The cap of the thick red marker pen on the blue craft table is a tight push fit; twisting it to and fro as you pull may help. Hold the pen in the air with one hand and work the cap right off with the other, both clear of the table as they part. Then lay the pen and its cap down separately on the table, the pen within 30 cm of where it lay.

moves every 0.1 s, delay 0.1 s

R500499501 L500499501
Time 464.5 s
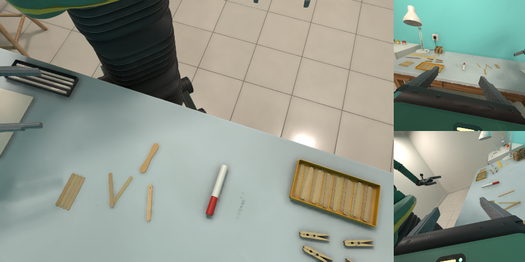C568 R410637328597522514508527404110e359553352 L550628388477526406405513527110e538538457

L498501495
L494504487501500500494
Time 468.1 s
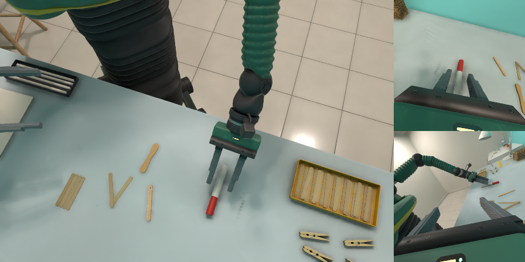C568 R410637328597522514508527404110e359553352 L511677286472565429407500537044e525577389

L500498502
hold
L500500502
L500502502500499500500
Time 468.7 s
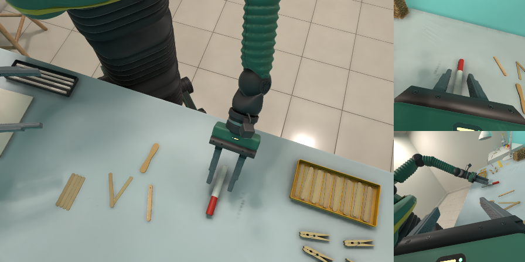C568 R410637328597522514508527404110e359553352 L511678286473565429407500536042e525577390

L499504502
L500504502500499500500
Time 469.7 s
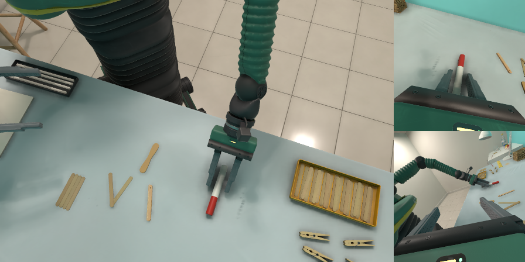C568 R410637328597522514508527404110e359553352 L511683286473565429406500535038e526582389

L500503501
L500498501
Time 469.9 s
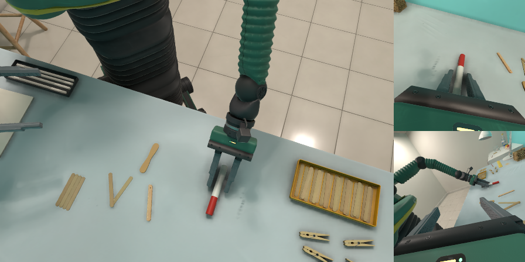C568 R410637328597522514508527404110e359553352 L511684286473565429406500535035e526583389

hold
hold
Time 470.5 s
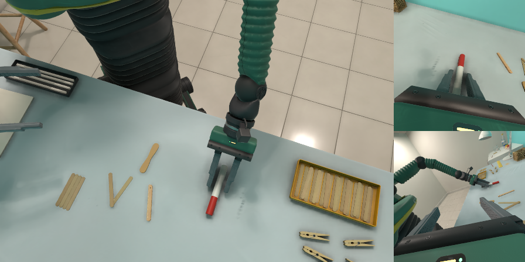C568 R410637328597522514508527404110e359553352 L511684286473566429406500535035e526582389

hold
hold
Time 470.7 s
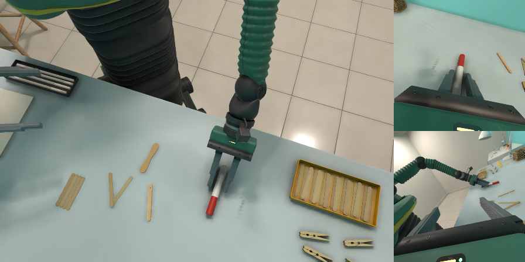C568 R410637328597522514508527404110e359553352 L511684286473565429406500535031e526583389

hold
hold
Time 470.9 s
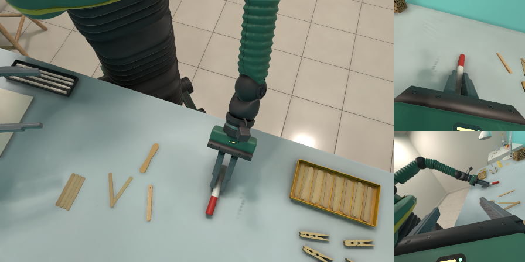C568 R410637328597522514508527404110e359553352 L511684286473565429406501535016e526583389

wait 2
R509499498498499501497 L500495501
R520499495496498502500 L500491502
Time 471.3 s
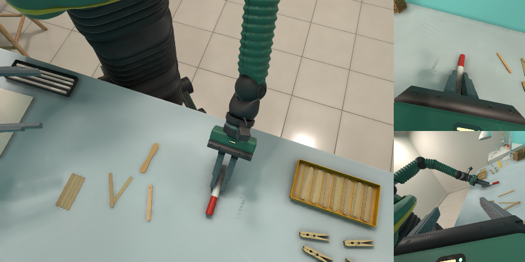C568 R410637328597522514508527404110e359553352 L511684286473565429406500535016e526583389

R531499492493497503494 L500487502500501500500
R537500489491497504489 L500485503499502499500
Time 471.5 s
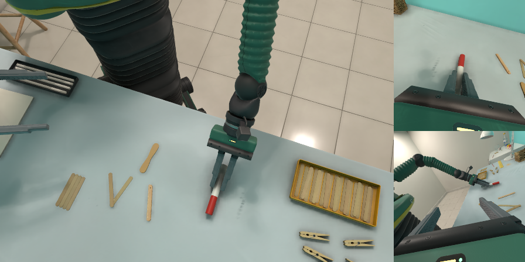C568 R414637327596523515509525404107e362552352 L510682286474565429406501535016e526581390

R543501487490496505500 L499483504498506498500
R546501486490496505493 L499482505497509497500
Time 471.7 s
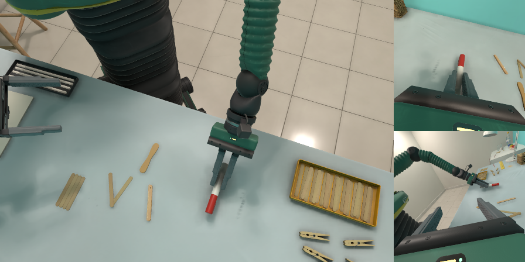C568 R424638323595528516512517402096e366551351 L510679286473565429407502537016e526579390

R548501486489496505500 L499483507497511496500
R548502486489496505493 L499482507496511496500
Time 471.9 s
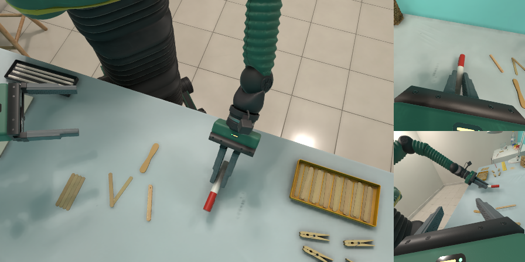C568 R434639320593532517515511402089e371549349 L510675287469564430410505544016e526576391

R548503487488496505500 L498482508496512496500
R548504487487496506493 L499483510496512495500
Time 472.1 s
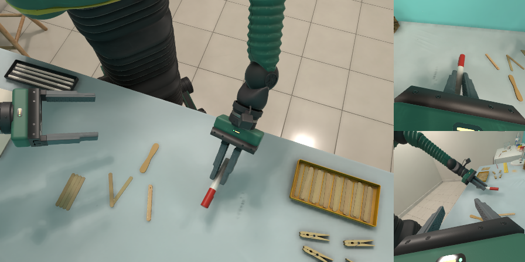C568 R445640317591537518518503402082e376549348 L510671289465563430415510551016e526574391

R548504487487496506500 L499484512495513495500
R548504488487495506491 L498484514495513495500
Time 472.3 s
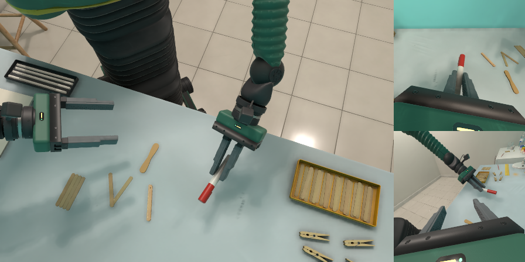C568 R455641314589543518522495403075e382548347 L510668291462562432420515558016e526571392

R548506488486495506500 L498483515495514495500
R547507488485495507492 L498483518495515495500
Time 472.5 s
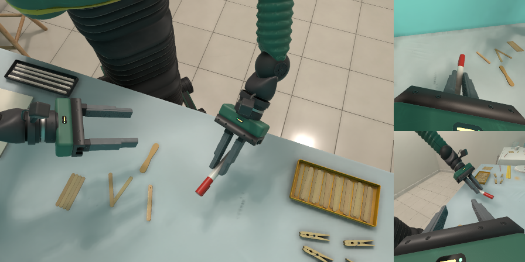C568 R466642311586548517527487405066e388548346 L509665293457561433427520565016e527569394

R544508490485495507500 L498484520495515495500
R540508492485495507493 L497486522495515495500
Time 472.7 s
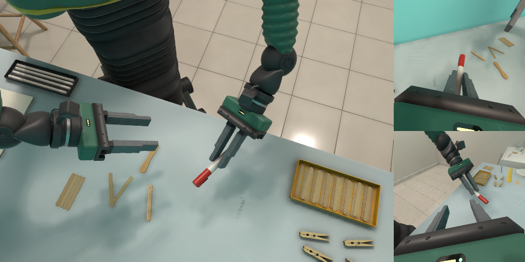C568 R475644308583554516532478408058e394549345 L509662297453561436436526572016e528566396

R532508494486495506500 L498488522495514495500
R524508496487496505496 L498490521496512496500
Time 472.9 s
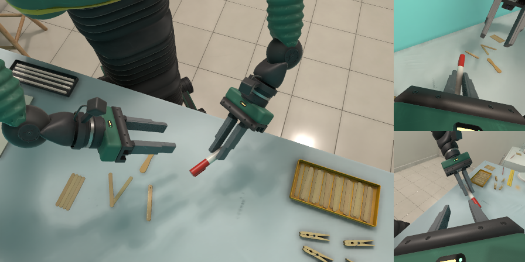C568 R484646307579559513537471412051e400549345 L509659302448560439445531577016e529564398

R516507497491497504500 L499492518497510496500
R511505499495499502497 L498494515498508497500
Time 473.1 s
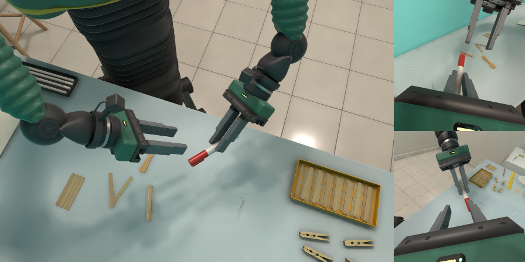C568 R489648306577563511541465416047e404550345 L508657306445560442452535581016e530562400

R507503500498500501500 L498494512
R505502501 L499495510
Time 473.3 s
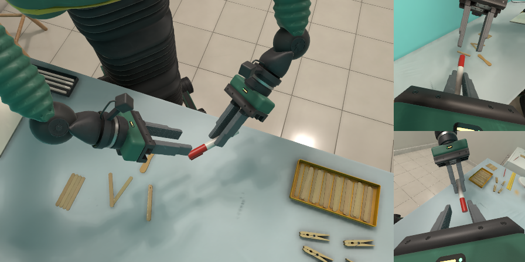C568 R491650305576564510542463417044e406550345 L508656309444560444457537582016e531560401

R502501501 L499497507500501500500
hold
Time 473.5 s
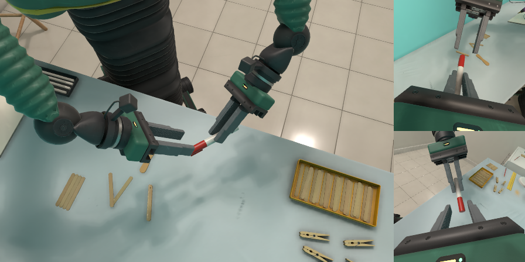C568 R492650305576564510542463417044e407551344 L508656311444560444457537582016e531559402

hold
hold
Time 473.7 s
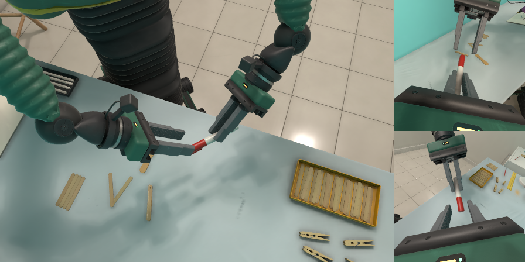C568 R492650305576564510542463417044e407551344 L508656311443560444458537583016e531559402

hold
hold
R499497502
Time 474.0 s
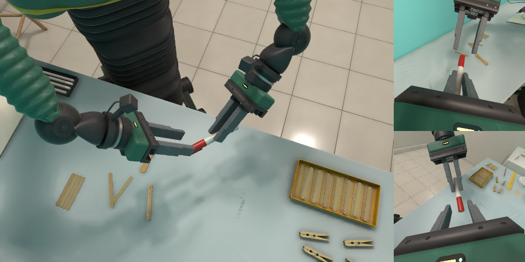C568 R492650305576564510542463417044e407551344 L508656311443560444458537583016e531559402

hold
hold
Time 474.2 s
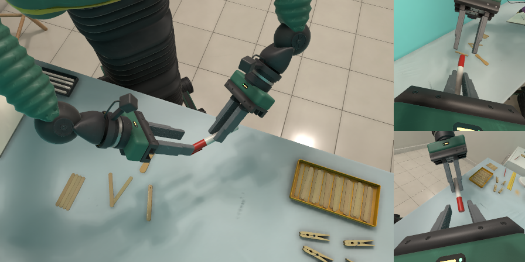C568 R492650305576564510542463417044e407551344 L508656311443560444458537583016e531559402

hold
R505502502499500500496
R510507503499500500492
